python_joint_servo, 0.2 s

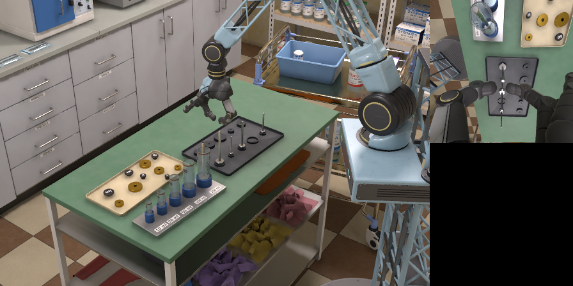R joints 37 29 15 115 -11 38 23, 592 -239 205, -1 1 -100, 80 -60 -1, 16, tips 0 -21 158, 30 125 157, 0 18 161, -30 125 157. Torso joints 626. Camera 465 1643 1300, 6 -84 -53, -100 -7 0
arm.servo_j([0.638, 0.509, 0.262, 2.002, -0.198, 0.665, 0.398])
arm.gripper.move(0.016)
arm.move_thumb(0.000, -0.021, 0.158)
arm.move_index(0.030, 0.125, 0.157)
arm.move_middle(0.000, 0.018, 0.161)
arm.move_ring(-0.030, 0.125, 0.157)
torso.move(0.626)

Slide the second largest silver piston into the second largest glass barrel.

arm.servo_j([0.650, 0.545, 0.242, 2.010, -0.215, 0.610, 0.379])
arm.move_middle(0.000, 0.018, 0.160)
